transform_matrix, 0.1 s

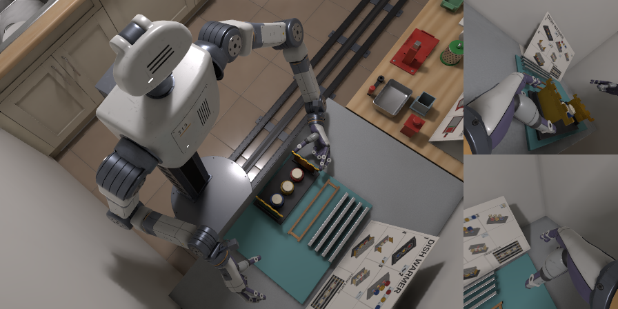R 471 -245 206, 57 42 -70, 58 -82 -2, 96, tips 15 -11 123, 23 104 125, 7 105 125, -10 40 66, -22 39 60. L 404 221 61, -11 -99 -12, -99 11 0, 96, tips 14 10 123, 23 -104 125, 7 -105 125, -10 -40 66, -21 -39 60. Base. Camera 510 -263 1421, -25 24 -94, 84 54 -9
right matrix: 0.583 0.575 0.574 0.471 0.391 -0.818 0.423 -0.245 0.712 -0.022 -0.702 0.206; gripper: 0.096; thumb: 0.015 -0.011 0.123; index: 0.023 0.104 0.125; middle: 0.007 0.105 0.125; ring: -0.010 0.040 0.066; little: -0.022 0.039 0.060
left matrix: -0.015 -0.994 -0.105 0.404 -0.124 0.106 -0.987 0.221 0.992 -0.002 -0.125 0.061; gripper: 0.096; thumb: 0.014 0.010 0.123; index: 0.023 -0.104 0.125; middle: 0.007 -0.105 0.125; ring: -0.010 -0.040 0.066; little: -0.021 -0.039 0.060
base: 0.000 0.000 0.000

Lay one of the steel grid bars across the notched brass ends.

right matrix: 0.583 0.575 0.573 0.471 0.391 -0.818 0.423 -0.245 0.712 -0.022 -0.702 0.207; thumb: 0.015 -0.011 0.124; ring: -0.010 0.041 0.066; little: -0.021 0.039 0.060
left matrix: -0.015 -0.994 -0.106 0.405 -0.123 0.107 -0.987 0.227 0.992 -0.002 -0.124 0.062; thumb: 0.015 0.010 0.123; index: 0.024 -0.104 0.125; little: -0.022 -0.039 0.060
